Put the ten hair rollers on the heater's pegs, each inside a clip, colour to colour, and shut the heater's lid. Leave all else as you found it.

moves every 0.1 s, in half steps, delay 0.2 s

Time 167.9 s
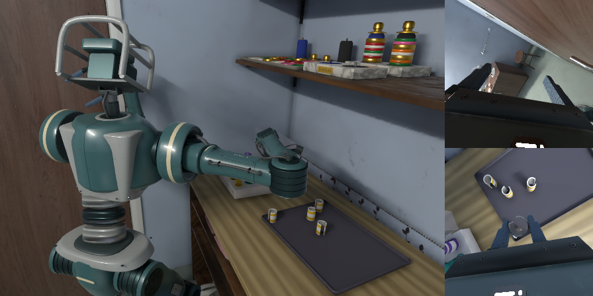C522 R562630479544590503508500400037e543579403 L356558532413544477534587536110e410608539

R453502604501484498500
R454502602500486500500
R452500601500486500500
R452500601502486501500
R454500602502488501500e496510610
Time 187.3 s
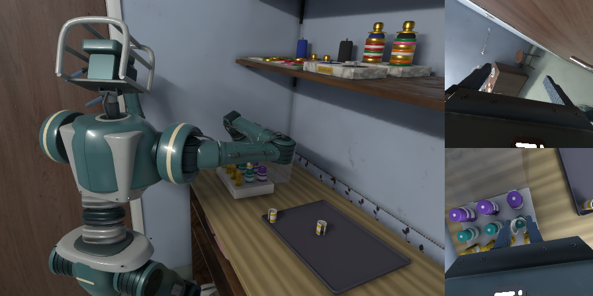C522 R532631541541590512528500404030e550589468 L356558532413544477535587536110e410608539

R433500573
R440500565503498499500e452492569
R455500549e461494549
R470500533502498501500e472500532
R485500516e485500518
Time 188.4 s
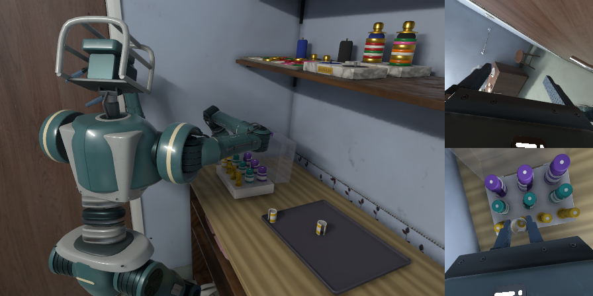C522 R512631563541590514531501405030e534589495 L356558532413544477534587536110e410608539

R503524497
R502520501
R500528500
R498538499
R500550500
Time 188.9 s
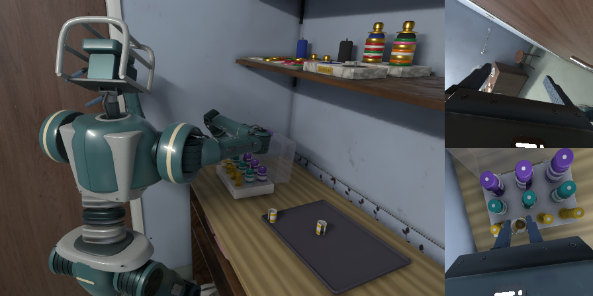C522 R512635563541590514531501405030e534591495 L356558532413544477534587536110e410608539

R500556500
R500550500
R498536499500500500515
R500518500
hold
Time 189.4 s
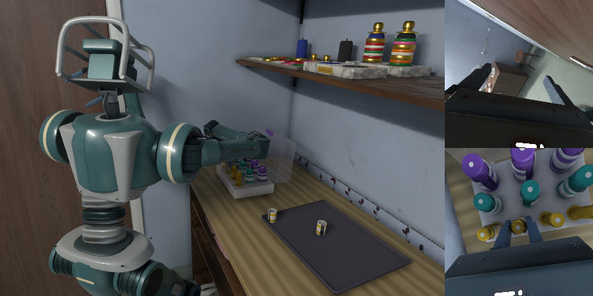C522 R512648563541590514531501405030e534597494 L356558532413544477534587536110e410608539

hold
hold
hold
R500482500
R500460500
R500436500
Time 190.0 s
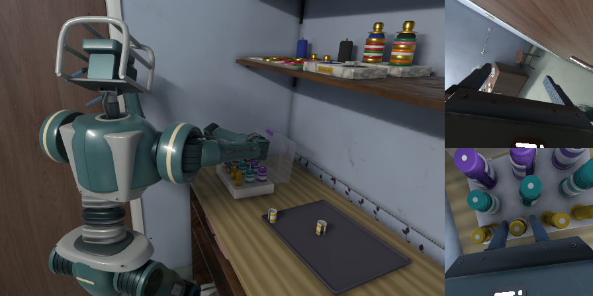C522 R512650563541590514531500405045e533598494 L356558532413544477534587536110e410608539

R502422494
R518432464500502500500
R538452429e548474444
R549474407498506499500e558464424
R551488402498510499500e555474414
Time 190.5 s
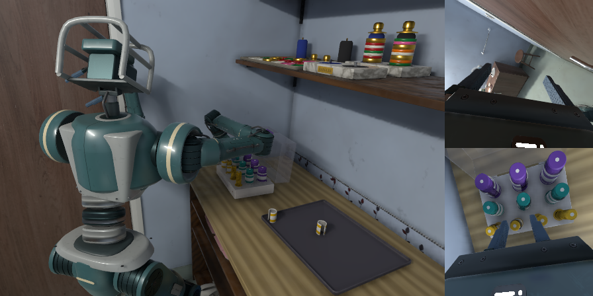C522 R515634557541590514530501405045e536592492 L356558532413544477535587536110e410608539

R552496400499514502500e549488407
R553500398499516502500
R553500398498516499500
R551500397498514499500
R553502398497514501500
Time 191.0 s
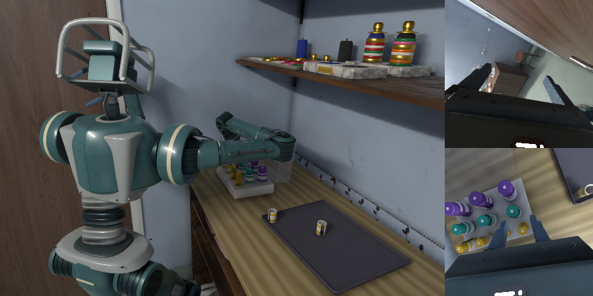C522 R529631531542590510520501402045e550586469 L356558532413544477534587536110e410608539

R552502400497516501500
R551504402500516500500
R551510402500514500500
R550524404498514499500
R546540410498514499500
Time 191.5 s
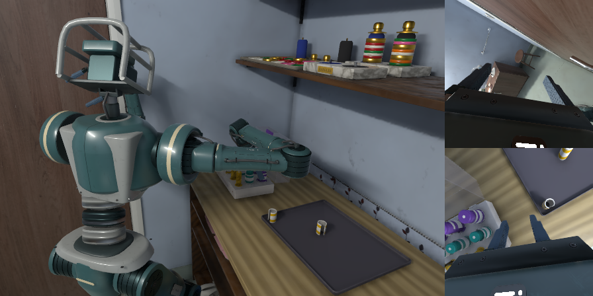C522 R542631503543590504507501400045e554585439 L356558532413544477534587536110e410608539

R535560428500512500500
R525572447500508500500
R514566471
R507548488
R501524496
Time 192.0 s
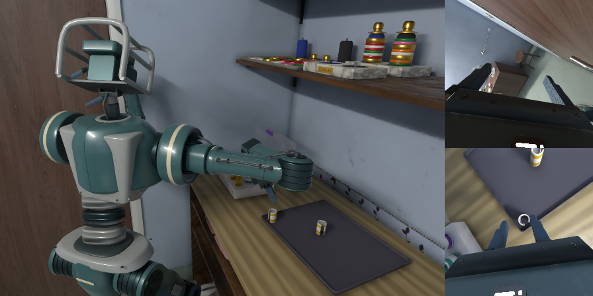C522 R552646484543590499497500400045e549583414 L356558532413544477534587536110e410608539

hold
hold
hold
R503510499
R506524496
R506538496
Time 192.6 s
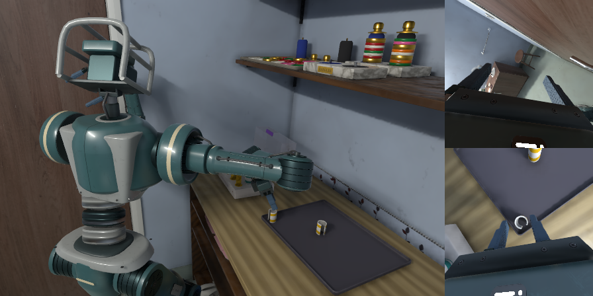C522 R553650483543590499497500400045e549583414 L356558532413544477534587536110e410608539

R503544499500500500495
R500538500
R500526500
R500512500
R498504499
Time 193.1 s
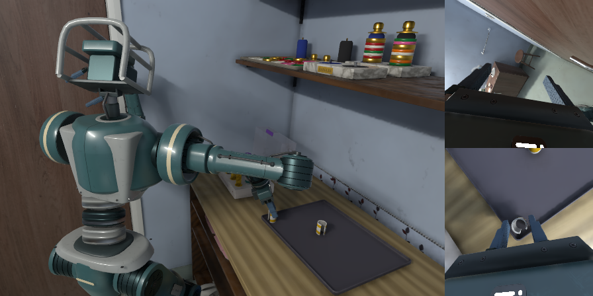C522 R554659483543590499497500400040e550584416 L356558532413544477534587536110e410608539

hold
R500500500500500500487
hold
hold
hold
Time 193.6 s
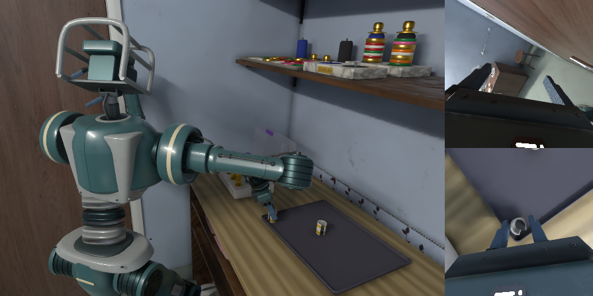C522 R554661483543590499497500400040e550584417 L356558532413544477534587536110e410608539

hold
R500500500500500500495
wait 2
R500470500
R499436502
R496410509
R489402522500496500500
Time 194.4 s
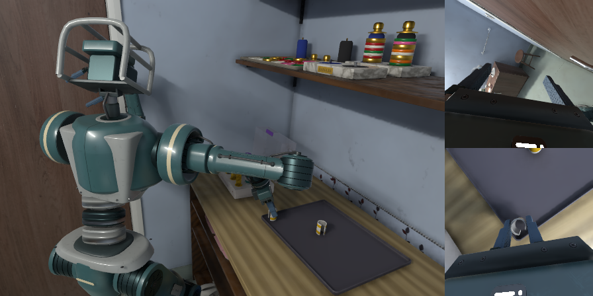C522 R554657483543590499497500400030e550583416 L356558532413544477534587536110e410608539

R479410543500492500500
R466424564500488500500
R455446581498486499500
R449466592500484500500e525510613
R448484596500484500500e514508619
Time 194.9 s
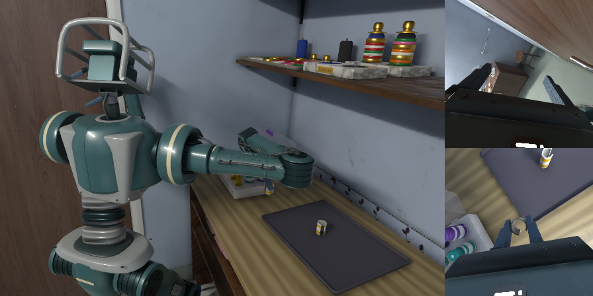C522 R548634493543590502504501400030e551584420 L356558532413544477534587536110e410608539

R445494597500484500500e505506618
R444502599500482500500
R444502599502482501500
R445502597502484501500
R446500595502484501500
